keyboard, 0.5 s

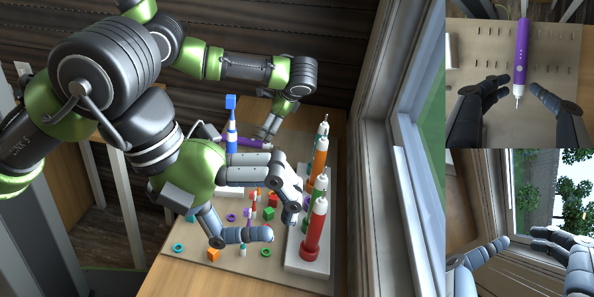R 68 282 243, 88 42 -20, 42 -90 -5, 29, tips 0 -24 129, 12 23 131, -12 23 131. L 130 563 833, -37 93 2, 27 9 96, 31, tips 0 25 145, 12 -24 147, -12 -24 146. Base. Camera 623, 1 60 80, 100 -1 0

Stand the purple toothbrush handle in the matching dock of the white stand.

L> a10 f27
